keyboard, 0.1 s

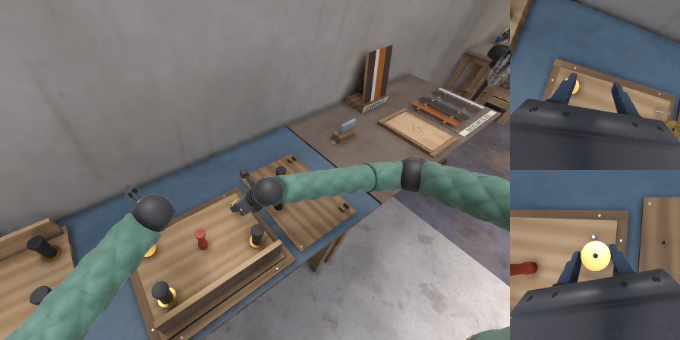R -34 720 494, -44 82 36, 63 0 77, 51. L -289 638 383, -36 82 44, 77 0 64, 65. Base. Camera 795, 2 74 68, 100 -3 0

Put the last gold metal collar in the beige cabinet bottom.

R> a2 w2 x10
